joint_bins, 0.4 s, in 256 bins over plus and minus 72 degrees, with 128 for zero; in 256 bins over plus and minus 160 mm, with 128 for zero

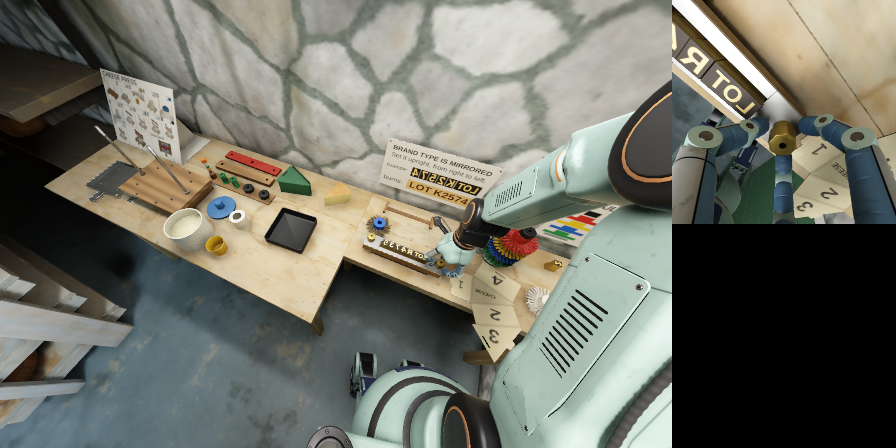R joints 8 23 128 2 22 78, 358 -53 71, 0 0 -100, 4 -100 0, 34, tips 0 -25 146, 22 12 147, -22 12 147. Torso joints 281. Base. Camera 41 221 717, 53 9 -84, 16 -99 0

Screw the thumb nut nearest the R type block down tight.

128 128 128 129 128 36 60 128 129 128 128 128 128 128 128 128 128 128 128 128
